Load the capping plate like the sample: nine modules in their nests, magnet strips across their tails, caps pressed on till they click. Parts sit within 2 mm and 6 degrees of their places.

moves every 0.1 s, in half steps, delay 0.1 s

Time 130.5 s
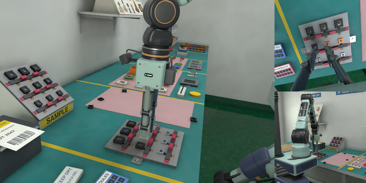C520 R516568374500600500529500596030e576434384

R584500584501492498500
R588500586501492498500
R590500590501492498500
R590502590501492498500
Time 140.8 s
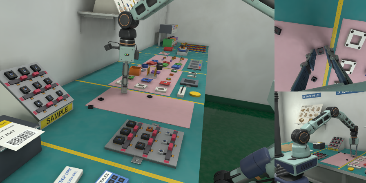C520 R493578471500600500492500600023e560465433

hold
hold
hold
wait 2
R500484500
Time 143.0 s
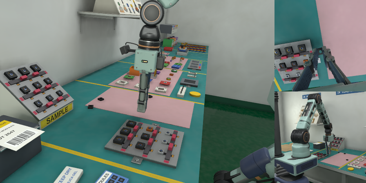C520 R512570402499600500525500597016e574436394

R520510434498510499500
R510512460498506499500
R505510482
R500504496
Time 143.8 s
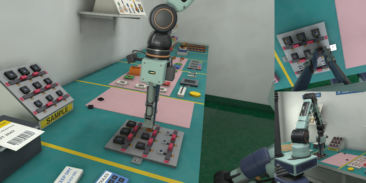C520 R516572389500600500531500595019e573436389

hold
R502504501
R502508501
R500512500
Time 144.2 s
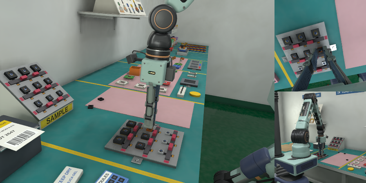C520 R516573389500600500531500595020e573436389

R498512499
R500510500500500500490
R500508500
R500506500
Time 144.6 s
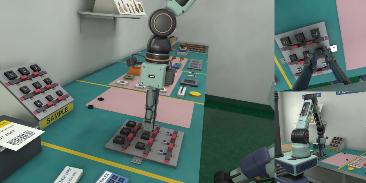C520 R516575389500600500531500595020e572437389

hold
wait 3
R500502500500500500510
R500502500500500500507
hold
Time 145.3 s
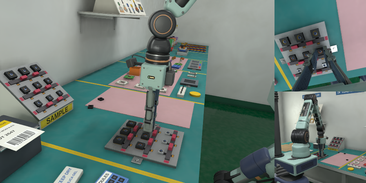C520 R516575389500600500531500595022e571437389

hold
R500492500
R500478500
R495470504500498500500
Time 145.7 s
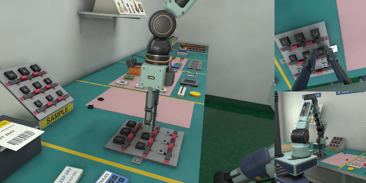C520 R516574389500600500531500595027e573436389

R483468511500496500500
R461476527500492500500
R435488545500486500500
R417498557500482500500
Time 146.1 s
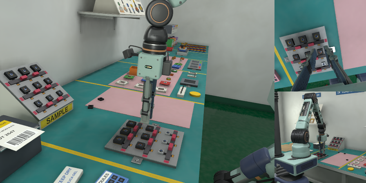C520 R510568393500600500526500596027e571438392

R408502562500478500500
R400500567499478502500
R402500568499478502500
R402500568501478503500
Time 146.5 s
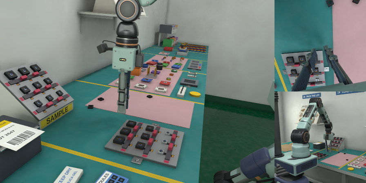C520 R490568407501600500511500599027e559449401

R400502567501478503500
R413508560501480503500
R428516550501484503500
R448518533501490503500
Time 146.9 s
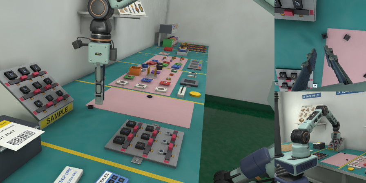C520 R470570421501600500495501600027e548468409

R474516515501494503500
R490510506
hold
hold
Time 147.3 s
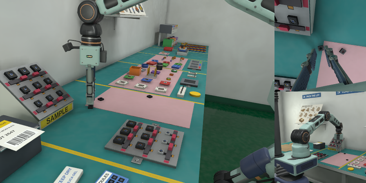C520 R465573424500600500491500600027e546473410

hold
R497504496512502495500
R495510493521504491500
R496516491514504494500
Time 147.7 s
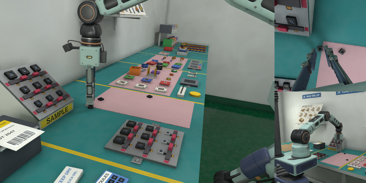C520 R465573424502600505492495600027e545476406

R500518500
R502516505502500501500
R500514500
R501508498
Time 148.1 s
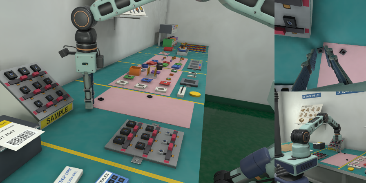C520 R465577424504599510493490599027e544478404

hold
R499500502
hold
hold
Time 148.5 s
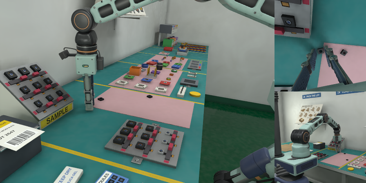C520 R464578424504599510493490599027e544478404

R500500500500500500486
hold
hold
hold
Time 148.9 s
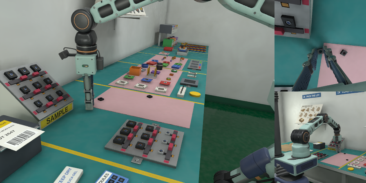C520 R464578424504599510493490599015e544478404

R500500500500500500497
hold
hold
hold
R500486500500500500496
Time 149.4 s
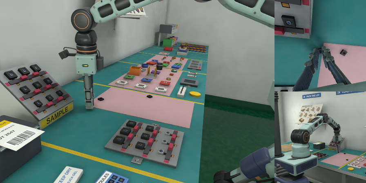C520 R464577424504599510493490599013e544478404

R501468498500500500509
R510458490500502500500
R521464477498504499500
R540478456497508501500
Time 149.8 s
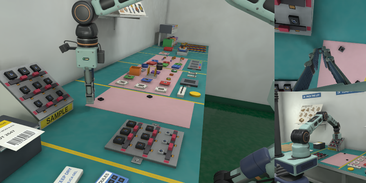C520 R467570421504599510494491599014e546471403

R559492437497512501500
R571498423497514501500
R576500418496514503500
R580500416496514503500
